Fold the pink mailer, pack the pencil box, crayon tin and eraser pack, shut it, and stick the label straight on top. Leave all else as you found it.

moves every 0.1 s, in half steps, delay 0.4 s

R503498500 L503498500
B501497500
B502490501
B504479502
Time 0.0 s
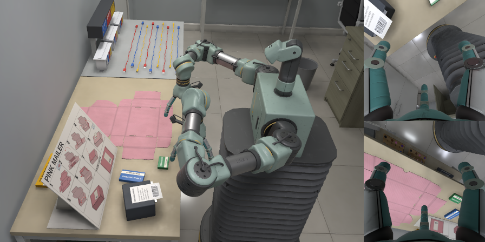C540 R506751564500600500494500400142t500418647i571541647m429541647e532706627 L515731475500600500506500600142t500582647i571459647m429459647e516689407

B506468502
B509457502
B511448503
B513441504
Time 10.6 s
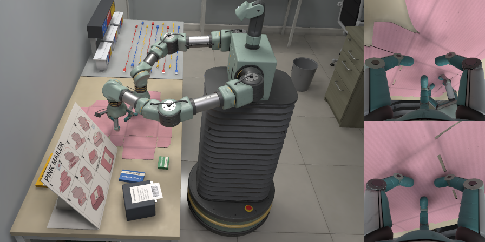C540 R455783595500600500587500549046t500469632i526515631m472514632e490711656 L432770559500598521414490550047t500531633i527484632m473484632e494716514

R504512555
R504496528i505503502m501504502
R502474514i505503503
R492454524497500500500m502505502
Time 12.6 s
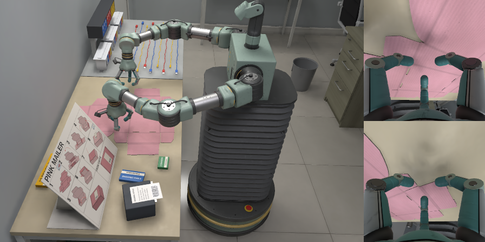C540 R432770644500598479587510548047t500469633i528516633m473516633e496707688 L432770559500598521414490550047t500531633i527484632m473484632e494716514

R504498498
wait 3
R504498498 L503498500500496500500
R506496492 L505498496499470494500
R507496483 L507498490501442488500
R508496476500498500500 L511498485500420483500
R507496473 L510496483501410481500
R507498473 L511498485500408480500e504520498
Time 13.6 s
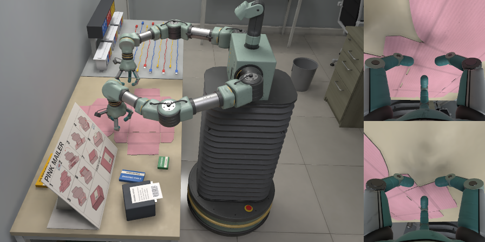C540 R433771644500598479587511548047t500469633i528516633m473516633e496707688 L432770559500598521413490549047t500531633i527484632m473484632e494716514

R508498476500498500500 L511498485500408480500
R508498476 L509498487500408480500
R508496476500496500500 L511496485500408480500
R509496474 L509496484501408481500
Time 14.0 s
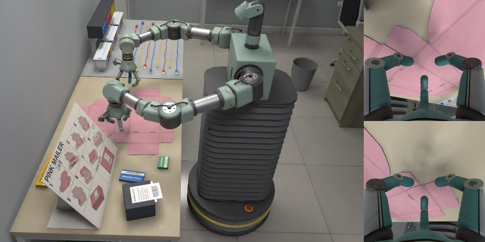C540 R433770641500598479587510549047t500469633i528516633m473516633e496707687 L432770558500598521401497515047t500531633i527484632m473484632e495717512

R509496474 L510498483501408481500
R509498474500498500500 L510498483501408481500
R506498475 L512498479500408480500
R508498476500498500500 L516498472500408480500
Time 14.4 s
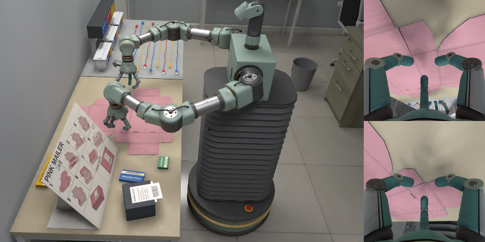C540 R434771637500598479586510550047t500469633i528516633m473516633e495707685 L433770555500598521407508463047t500531633i527484632m473484632e496720510

R508498476500498500500 L520496462500408480500e516522482
R508498476 L526498454500412480500e520518472
R506498477500498500500 L526496454500418483500e520512470
R506498485 L519498464499440487500e516502475
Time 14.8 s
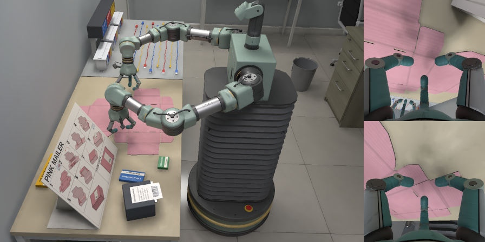C540 R435770633500598480585510551047t500469633i528516633m473516633e494707683 L435771552499598522440517422047t500531633i527484632m473484632e498723508

R506498492 L512496479500464493500
R504496498
R503496500
L502496501500498500500
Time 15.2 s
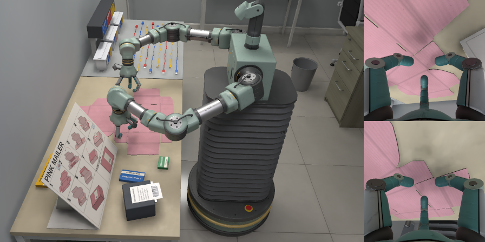C540 R435771628501598480585510552047t500469633i528516633m473516633e493707680 L438771544499598521493521402047t500531633i527484632m473484632e502726501

hold
hold
hold
L503498502
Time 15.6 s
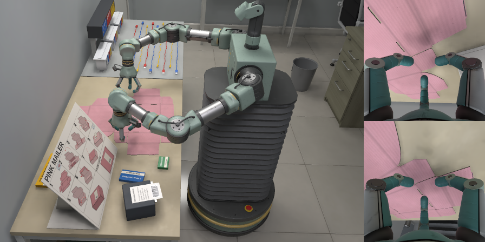C540 R436770627501598480585510552047t500469633i528516633m473516633e493707680 L439770543499598521504521402047t500531633i527484632m473484632e502726500

R504504501 L503504502
R504536498 L503536502
R505570496 L500568503500502500500
R505572496 L500572503
R502548497 L499548504
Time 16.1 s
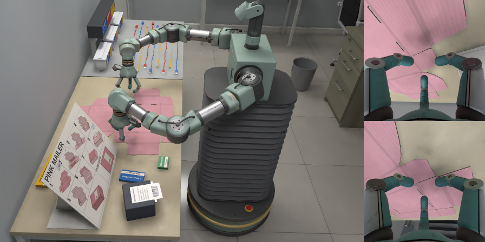C540 R436770627501598480585510552047t500469633i528516633m473516633e493707680 L439770543499598521504521402047t500531633i527484632m473484632e502726500

R502518487 L502518514
R504502478496500502500 L502500524502500501500
R505490479485500507500 L504490522513500507500
R505482489473500510500 L503482512526500512500
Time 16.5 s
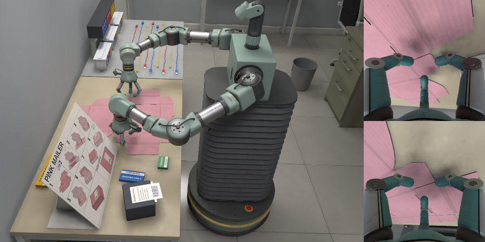C540 R436779627501598480585510552047t500469633i528516633m473516633e493712679 L439779543499598521504521402047t500531633i527484632m473484632e503730501

R507478497463498513500 L505478504535502516500
R507476500461498513500i495498499 L506476502537502517500t500495499
R507474500465498511500i493497498 L506474502531504515500t500494498
R505472496473498510500i492496497 L505472506526504512500t500493498
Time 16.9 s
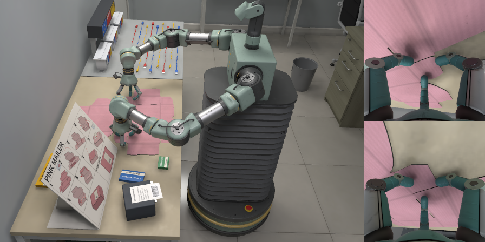C540 R436781624499597476585513552049t500469633i531517633m473516633e494715680 L439781545498597524503524403050t500535634i527484632m473484632e504733501

R504462488i491495497 L503462512
R504452478490498503500i490494497 L502452524510502503500t500493498
R505444466490498503500i489493496 L503446534508502503500t500493498
R506446457489498502500i488491496 L503448544509502504500t500492498
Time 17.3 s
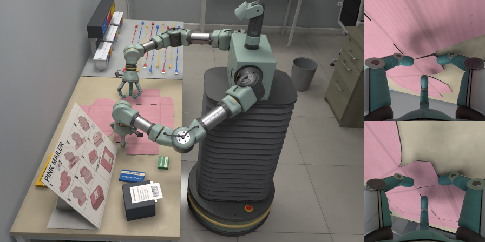C540 R436778624494591460583527548051t500469633i533519634m473516633e498718689 L439778545491591540500540408050t500535634i527484632m473484632e509737496

R506456450i488491496 L504458550
R507466453i490493499 L503468547
R505472484500498500500 L502474514500500497500
R502478521505500496500i500500504 L504480478494498495500t500502502
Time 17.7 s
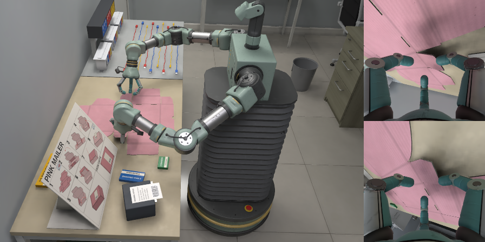C540 R436771623491588454582533547051t500469633i532520633m473516633e499717691 L439771547488588546498546411049t500533632i527484632m473484632e510736495

R500510554514502495500i502502504 L503510448486498492500t500503502
R500542564519502494500i506504503 L505542439481498491500t500504501
R501552550517502493500i506504502 L504550454483498493500t500504501
R500538530i505504501 L503536472
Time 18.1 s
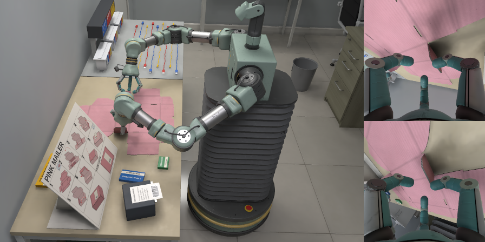C540 R436765616491587451581535547040t500469633i519510628m473516633e497715689 L439765553487586549497549413044t500526630i527484632m473484632e508735497

Ri503502500 L501514488
R502504504503500500500 L502502497498500499500
L503498500
hold
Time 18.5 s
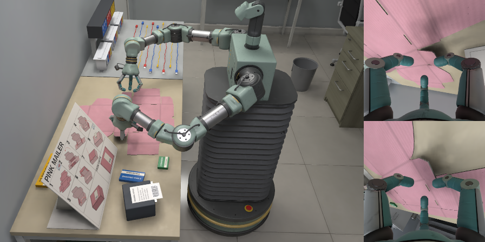C540 R436770626494591459583527549045t500469633i525514633m473516633e498714690 L439770544491591540500540409047t500531632i527484632m473484632e508733495

R503496500
hold
hold
R503522500503500500500 L502522504496500499500e494516518
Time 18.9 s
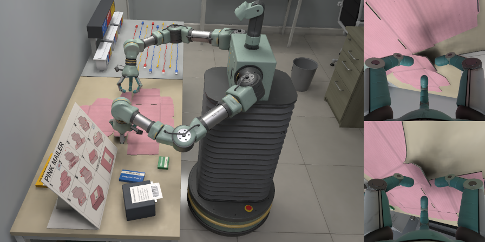C540 R436772627495592461583526549046t500469633i527516633m473516633e498714690 L439771543492592539500539408047t500531632i527484632m473484632e508733494

R504546495510500497500 L500544510490500497500
R503552482522500494500 L500550524479498492500
R502534467533502489500 L497534538468498486500
R500514456541502491500 L499516546458498487500
R503506455545502493500 L500508544455498490500
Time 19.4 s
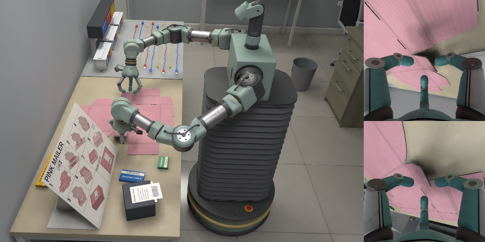C540 R436773626495592462583525549046t500469633i527516633m473516633e498714690 L439773543492592538500538408047t500531632i527484632m473484632e508733495

R505506459544500497500 L502506541456500495500e453456565
R506504465539500501500 L502504538462500497500e459454559
R504496468528500503500 L503494534474500498500e466454547
R504486471 L502484531486500499500
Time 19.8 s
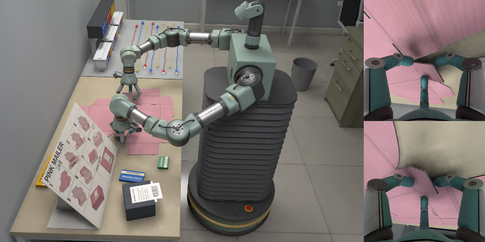C540 R436780622500598479585511552046t500469633i527516633m473516633e494713679 L438780548498598521503521402047t500532632i527484632m473484632e503733503

R503476475 L502476528
R505472476498500499500 L503474527500500500500
R504470478486500499500 L501470526514500501500
R505468476471500499500 L501468526529500501500t500499500
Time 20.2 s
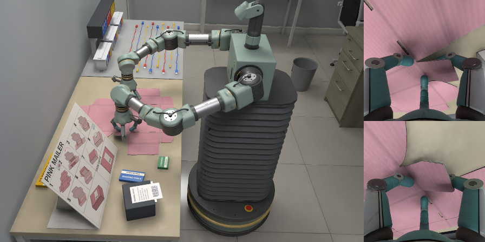C540 R436780616500600499585501553046t500469633i527516633m473516633e490709663 L438780553500600501504501400048t500532632i527484632m473484632e497725511

R505468476460500501500 L503466527541500505500
R506470475455498504500 L503470527544500507500
R506474472453498508500 L503472530546502511500
R507476470452498512500 L502476531545502516500t500498499
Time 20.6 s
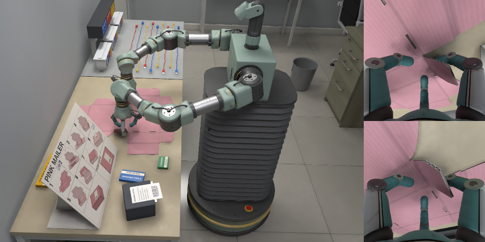C540 R436776612500600497585502553047t500469633i528516633m473516633e490707659 L438777558500600504504504400048t500532633i527484632m473484632e495722514

R507482470452498515500i498499499 L504482532546504518500
R508488469454496516500 L505488534545504520500
R508500461459496515500i497499499 L505500541539504518500
R507510456469496512500 L505510548531502515500
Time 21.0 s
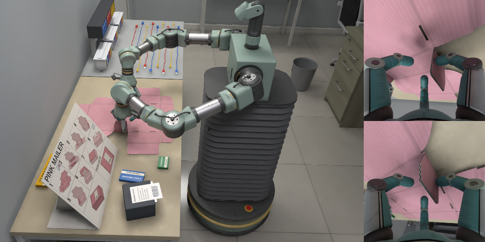C540 R436772606497595469584519551048t500469633i529516633m473516633e492711671 L438771564495595531502531405048t500532633i527484632m473484632e499729507

R507520453480498508500i498499500 L501520550519502509500
R503526458 L500526544
R504524468i499499500 L501524533
R503520482 L502520521
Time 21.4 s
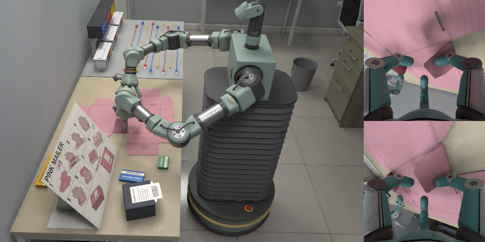C540 R437770600491586449581536546047t500469633i527516632m473516633e494718678 L438770569487585550496550414047t500531632i527484632m473484632e504736504

R504510491
Ri501500500 Lt500501500
Lt500501501
Ri501501501
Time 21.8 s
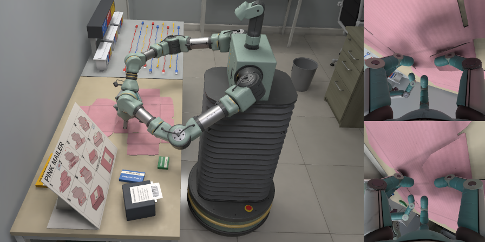C540 R437774594489582444580541544045t500469633i526515632m473516633e495724676 L438774576485582555494555417047t500531632i527484632m473484632e505742507

R502500501
Ri501501501 Lt500501501
Lt500501502
hold
R503480520500500500500i502501501 L505482484
R506444549503500500500i502502501e504474535 L510448453500500497500t500501501
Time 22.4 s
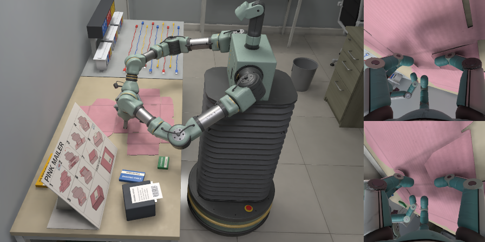C540 R437775593489582444580541545046t500469633i526515632m473516633e495725675 L438775577485582555494555416047t500531633i527484632m473484632e505743508

R519416583510502497500 L525418422492498494500
R543404598520502492500 L549404405480498490500
R573428600528504488500i500500499 L581428408472496487500t500500499
R600464590531504488500 L609466418469498488500
R620500580528502488500 L627502431472498487500t500499498
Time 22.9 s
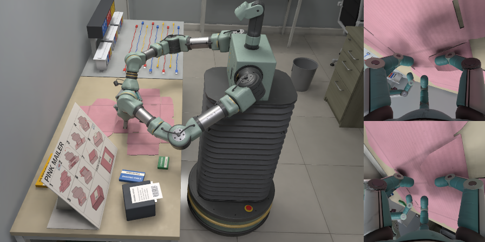C540 R437772597489583445580540545047t500469633i527516633m473516633e495724677 L438771573486583555495554416048t500532634i527484632m473484632e505742506

R632524571527502490500 L635524440477498488500
R635534566524500490500 L638536447478498489500
R636538564521500491500 L639538448478500489500e567512438
R629548557521500491500 L633548456478500489500
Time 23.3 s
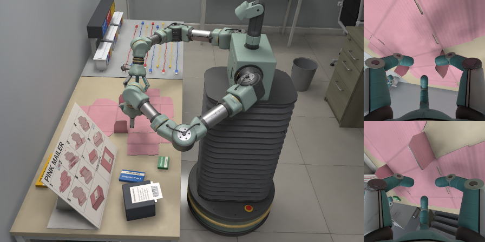C540 R449761613493590458583529548047t500469633i527516632m473516633e498712690 L451761558490590542499542409048t500532634i527484632m473484632e508731494

R619562544520500492500 L621562467480500490500
R592564527517500493500 L595562482484500491500
R559546513 L560546492489500495500
R528524506505500496500 L530524497
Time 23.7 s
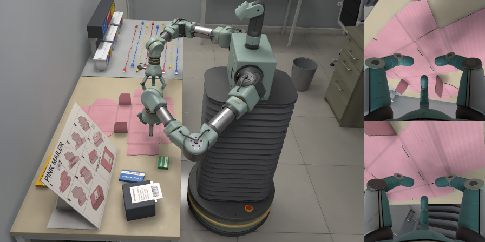C540 R471767624497595470584519551047t500469633i527516632m473516633e504711703 L474767548495595530502530405047t500531632i527484632m473484632e520731481

hold
hold
hold
L502496501
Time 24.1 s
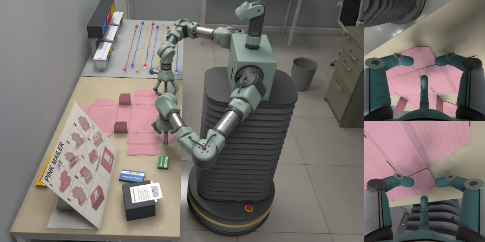C540 R485776629500598479585511552047t500469633i527516632m473516633e508714708 L488776544498598521504522402047t500531632i527484632m473484632e528734476

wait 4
L500498500
hold
R502498501
L502498501
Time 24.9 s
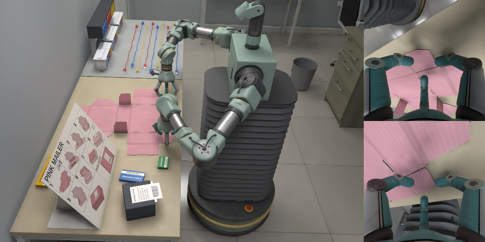C540 R486777629501598479585510552047t500469633i527516632m473516633e508715708 L489777544499598521504521402047t500531632i527484632m473484632e528734475

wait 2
R501510498 L502512501
R504522495 L502524501
R504528495 L502528501
R504522495 L502520504
R502512487 L502508514
R504502478499500502500 L502500524502500501500
R502490480486500505500 L504490522514502505500
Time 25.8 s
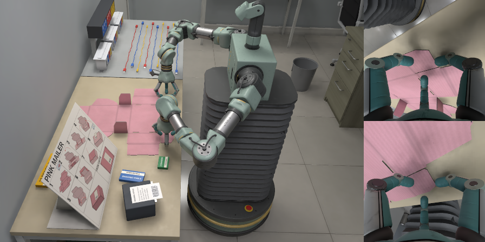C540 R486779629501598479585510552047t500469633i527516632m473516633e508715707 L489779544499598521504521402047t500531632i527484632m473484632e529735476

R503482490473500510500i500500501 L502484511526502512500
R504478498463500513500i497498501 L503478502535502516500t500498500
R506476502461498513500i495496500 L504476501537502517500t500496499
R506476502466498513500i493495499 L504474501532502514500t500495499
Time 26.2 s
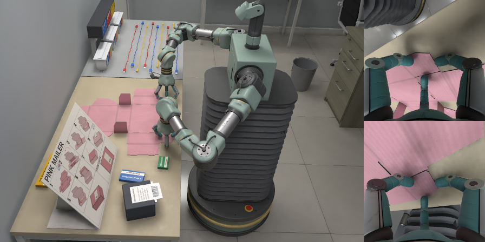C540 R486782627501598479585510552047t500469633i527516632m473516633e507718706 L489782546499598521503521402047t500531632i527484632m473484632e528737477

R504472498473498510500i491494498 L505472504526502512500t500494498
R503464490483498507500i490493497 L502464511t500493498
R502454480i489493496 L502454521509502504500t500492498
R504446468490498503500i487492495 L501448533508502503500t500492498
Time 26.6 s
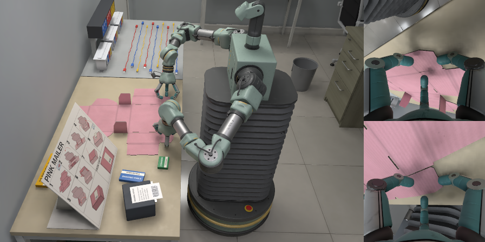C540 R486779625495593464584523549051t500469633i533519635m473516633e513721713 L489779547493593536501536407050t500536634i527484632m473484632e536739473

R505448459490498503500i486491495 L501448543510502503500t500491498
R505456452490498503500i485491495 L502458548510502503500t500491498
R505466452i487492497 L502468546t500493500
R503472485498500499500i493497501 L504474515501500498500t500498502
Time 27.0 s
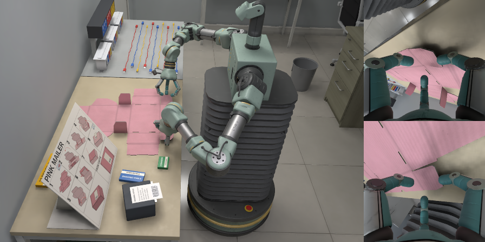C540 R486773625491588454582532547052t500469633i534520634m473516633e517721717 L489772548488588546498546411050t500535633i527484632m473484632e540738470

R501478523505500496500i499500503 L505480479494500495500t500502503
R500508554514502495500i502502504 L505510449485498494500t500503503
R501544563520502492500i507504503 L505542439480498493500t500505502
R501554550517502493500i508505503 L502552452483498493500
